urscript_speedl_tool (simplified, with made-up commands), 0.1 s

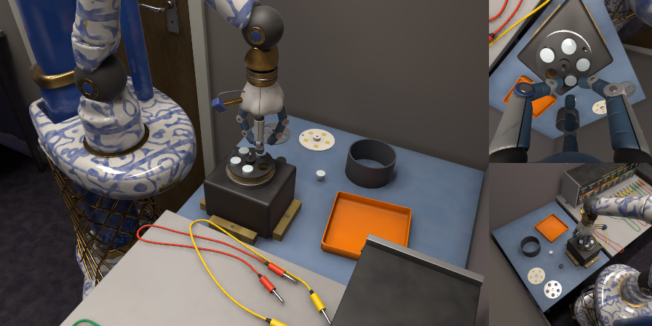R 27 571 730, 0 100 0, 13 0 99, 28, tips 0 -22 146, 19 11 146, -20 10 146. Base. Camera 1516, -1 65 76, 100 1 0

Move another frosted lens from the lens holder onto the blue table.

speedl(in_tool([-0.001, 0.001, 0.040, 0.00, 0.00, 0.00]), a=5)
rq_move(206)
set_thumb([0.000, 0.000, 0.000])
set_index([0.000, 0.000, 0.000])
set_middle([0.000, 0.000, 0.000])
set_base([0.000, 0.000, 0.00])
